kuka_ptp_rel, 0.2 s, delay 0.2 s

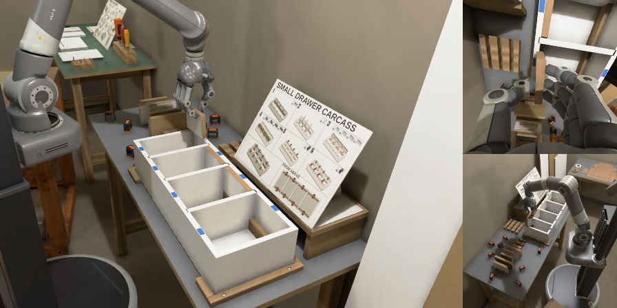R joints -3 20 -36 107 -4 66 134, 509 -229 245, 2 -1 -100, -98 20 -2, 13, tips 0 -19 175, 30 17 178, 0 17 178, -30 17 178. Torso joints 763. Base. Camera -378 -1221 835, 64 58 -50, 69 -72 5

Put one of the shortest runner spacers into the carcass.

PTP_REL {A1 -0.05, A2 0.29, A3 -0.26, A4 -0.25, A5 -0.16, A6 0.10, A7 0.74}
GRIP(0.0)
